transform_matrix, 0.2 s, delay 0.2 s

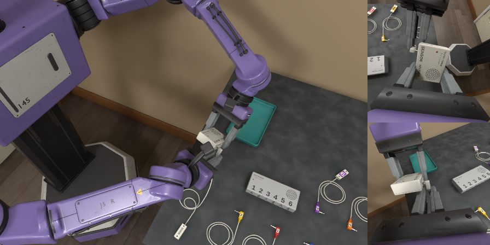R 607 122 97, 18 81 -56, 98 -22 0, 14. L 580 188 95, -12 -56 -82, -98 20 0, 60. Camera 720 -223 762, -30 49 -82, 85 53 1
right matrix: 0.118 0.976 0.183 0.607 0.546 -0.218 0.809 0.122 0.829 0.004 -0.559 0.097; gripper: 0.014
left matrix: -0.166 -0.979 -0.117 0.580 -0.806 0.203 -0.556 0.188 0.569 0.002 -0.823 0.095; gripper: 0.060

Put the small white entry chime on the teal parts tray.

right matrix: 0.119 0.976 0.182 0.608 0.546 -0.218 0.809 0.126 0.829 0.003 -0.559 0.096
left matrix: -0.166 -0.979 -0.117 0.580 -0.806 0.203 -0.557 0.188 0.569 0.002 -0.822 0.095; gripper: 0.050
